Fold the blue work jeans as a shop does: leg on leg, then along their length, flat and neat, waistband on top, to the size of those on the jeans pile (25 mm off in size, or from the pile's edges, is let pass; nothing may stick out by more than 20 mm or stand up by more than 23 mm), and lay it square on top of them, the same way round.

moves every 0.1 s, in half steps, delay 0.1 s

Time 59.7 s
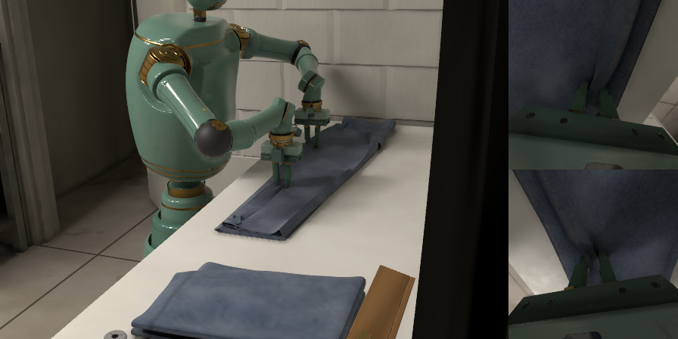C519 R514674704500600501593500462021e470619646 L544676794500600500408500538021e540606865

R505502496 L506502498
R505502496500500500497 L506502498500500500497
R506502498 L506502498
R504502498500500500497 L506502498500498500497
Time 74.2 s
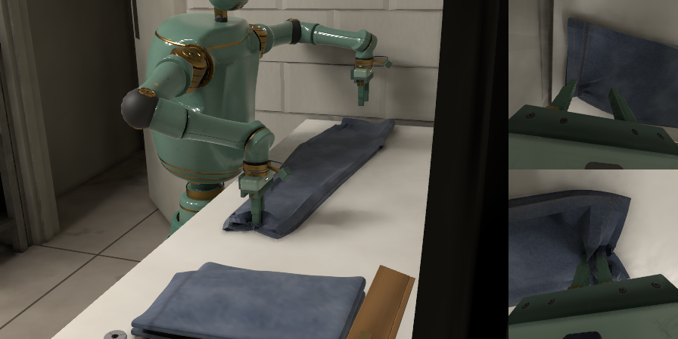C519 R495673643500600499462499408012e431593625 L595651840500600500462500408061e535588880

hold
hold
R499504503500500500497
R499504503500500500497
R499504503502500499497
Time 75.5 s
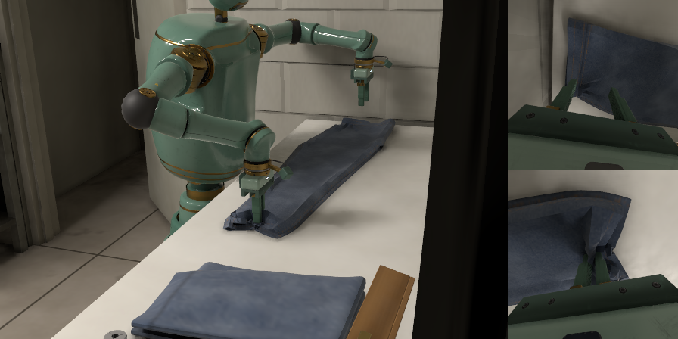C519 R496672643500600501462500407009e431592625 L595651840500600500462500408061e535588880

R504454516509500496500
R508440520509500496500
R511434526509500496500
R515434531
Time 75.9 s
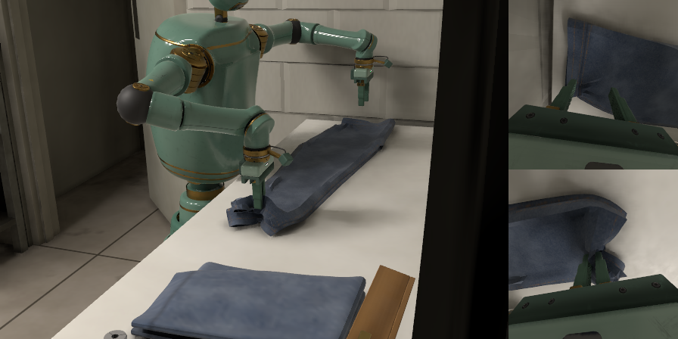C519 R497661647503600506462507408009e428589625 L595651840500600500462500407061e535588880

R515436535
R516438539
R518440543
R521444545498500501500
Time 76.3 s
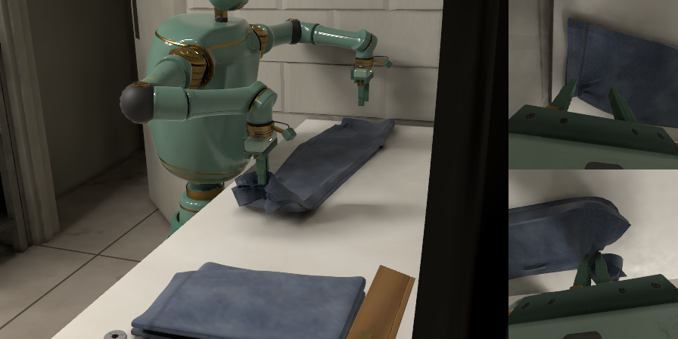C519 R500647655503600507462508408009e432589624 L595651840500600500462500408061e535588880

R522448549
R524452553496500502500
R523458555494500502500
R524464559493500503500
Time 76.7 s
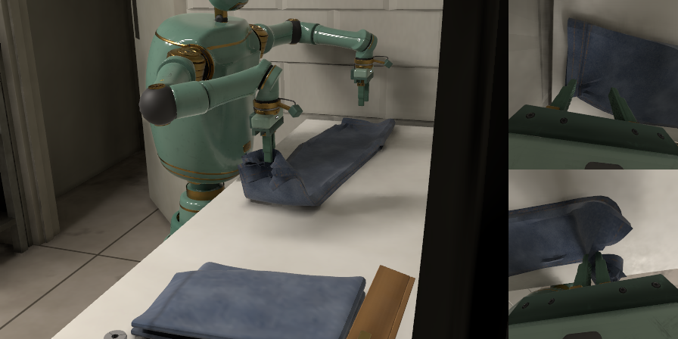C519 R504638665502600504462505408009e442590623 L595651840500600500462500408061e535588880

R525466561491498504500
R526470563491498504500
R523474562491500504500
R521478556493500503500
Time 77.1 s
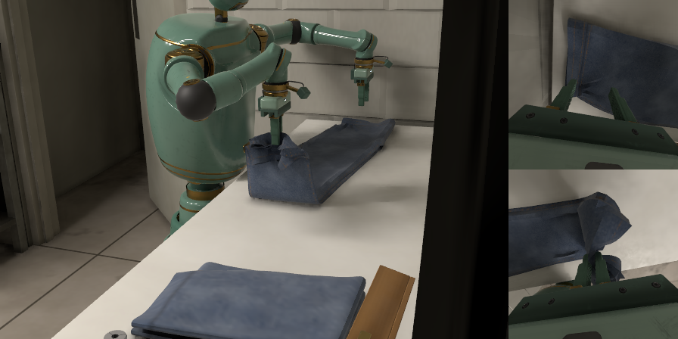C519 R510631679499600496463496407009e468587624 L595651840500600500462500408061e535588880

R519482551494500502500
R513490538496500502500
R509494522
R504496509
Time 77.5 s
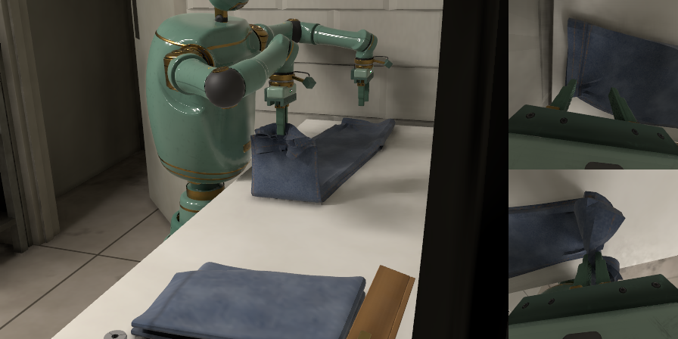C519 R513629687497600492463492408009e480583629 L595651840500600500462500408061e535588880

R499498503500500500500
hold
hold
hold
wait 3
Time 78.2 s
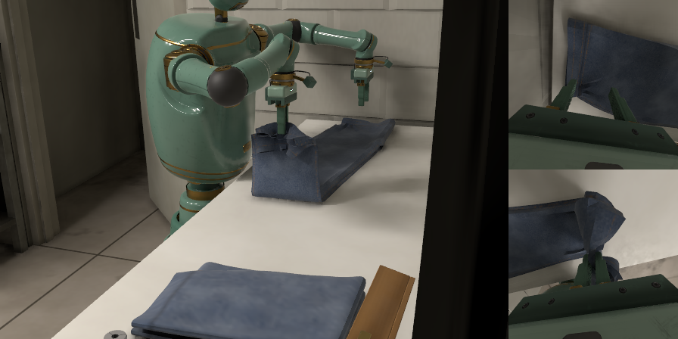C519 R513629687497600492463492408009e480583629 L595651840500600500462500408061e535588880

R501498502
R503498507498500501500
R506500515496500502500
R512500530493500503500
R518502543489500505500
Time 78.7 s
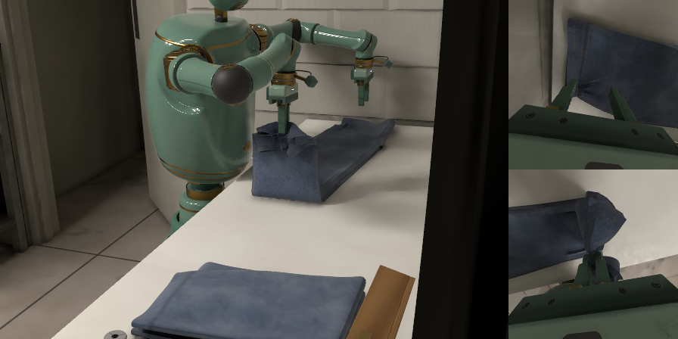C519 R515629690496599490463489408009e486581632 L595651840500600500462500408061e535588880

R522506554485500506500
R525510561483500507500
R526512563482500508500
R526514563482498508500
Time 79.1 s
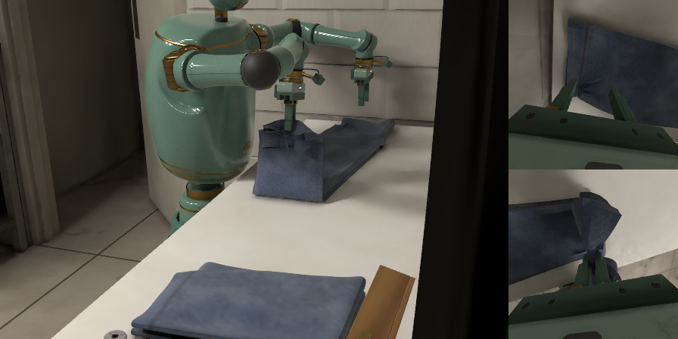C519 R520631702490597477463475410009e504575646 L595651840500600500462500408061e535588880

R525518561483498507500
R524522559483500505500
R524528557484500504500
R521532556485500506500
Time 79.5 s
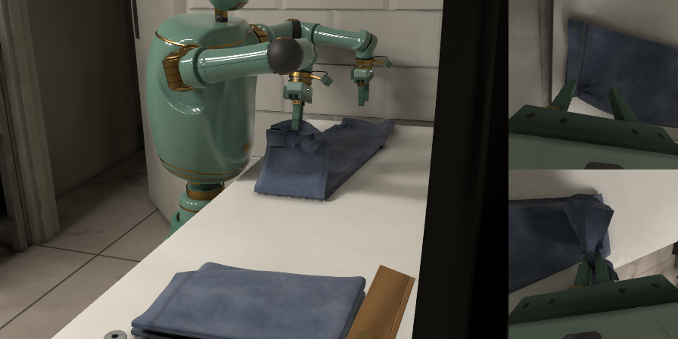C519 R525635713486593466465463414009e515572660 L595651840500600500462500408061e535588880

R520538553485500506500
R521540550485498506500
R520542548485498506500
R518546549487500505500
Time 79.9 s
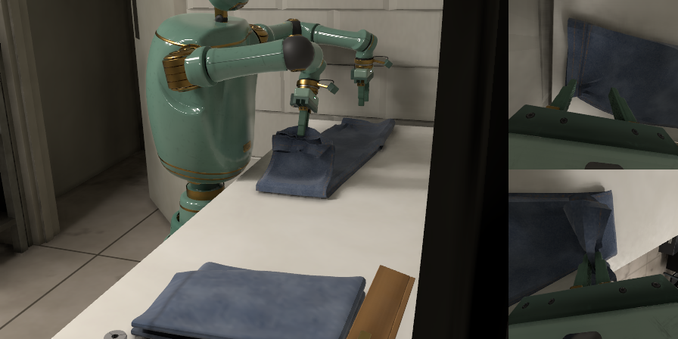C519 R530644724481587455467451419009e524574679 L595651840500600500462500408061e535588880

R517550547486500504500e517542577
R515550541488498503500e511548569
R513548536491498504500
R511544528491500504500
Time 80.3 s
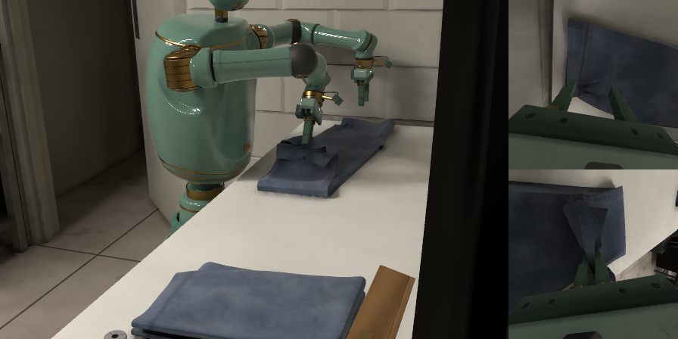C519 R533654733478582447469442424009e527582697 L595651840500600500462500408061e535588880

R508532518
R503520512496500502500
hold
hold
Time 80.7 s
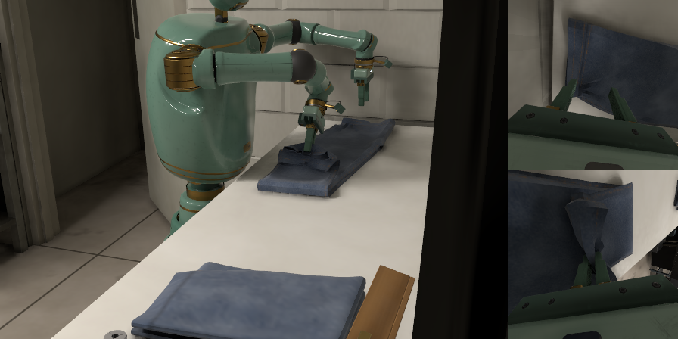C519 R535660737476578443470438427008e527588706 L595651840500600500462500408061e535588880

hold
R500500500
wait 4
R502498504502500499500
R504500509
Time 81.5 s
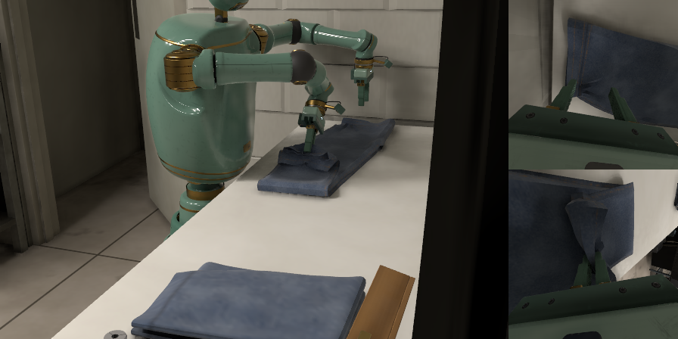C519 R535661737476579443470438427008e527588706 L595651840500600500462500408061e535588880

R508504518505500496500
R511508528507498495500
R510512530509498496500
R509516527509500496500
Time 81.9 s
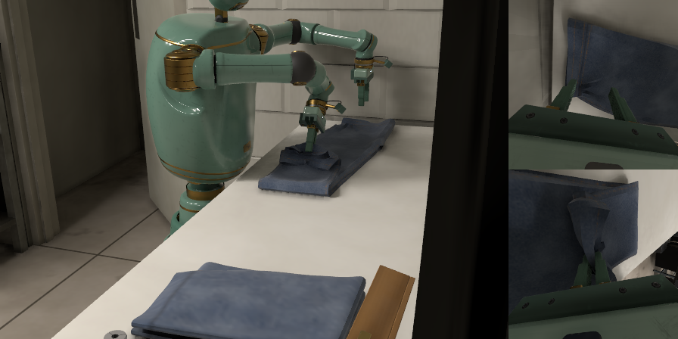C519 R537662740478581446470441425008e527590708 L595651840500600500462500408061e535588880

R508514518
R505508511504500498500
R500504504
hold
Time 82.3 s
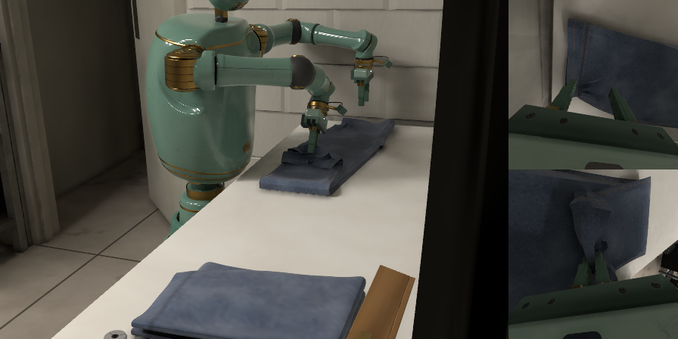C519 R538665745480584450469446422009e527593709 L595651840500600500462500408061e535588880

hold
hold
hold
R500498500502500499504e500506494
R501498502504500498525
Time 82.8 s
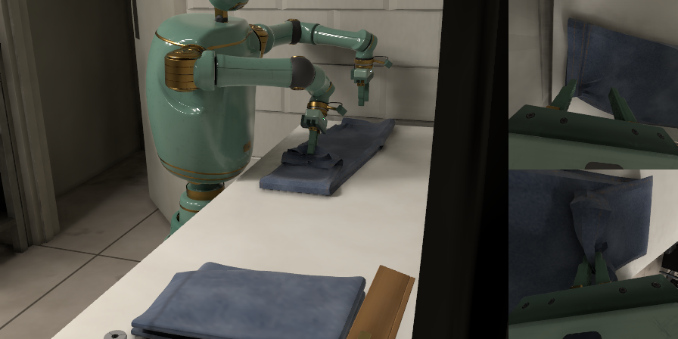C519 R538665745480584450469446422009e527593709 L595651840500600500462500408061e535588880

R502498506507502495500
R504498514511502495517
R508498525518500492500
R512498534524500490504
